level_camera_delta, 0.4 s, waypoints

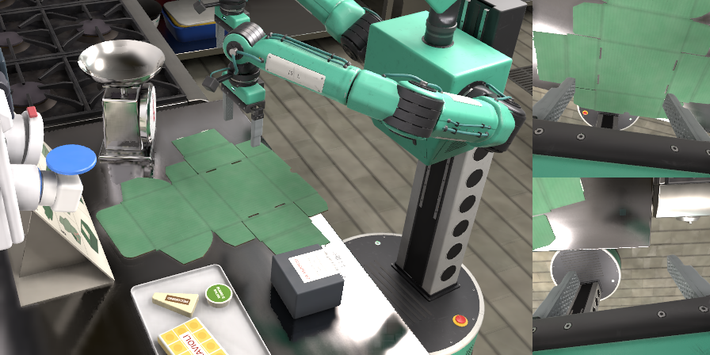R -49 926 1791, 0 100 0, -53 0 85, 110. L -9 892 1366, 0 100 0, -53 0 85, 110. Base. Camera 1115, 3 60 80, 100 -5 0

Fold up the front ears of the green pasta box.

R502507493500500500489 L510510497500500500489 B500500500
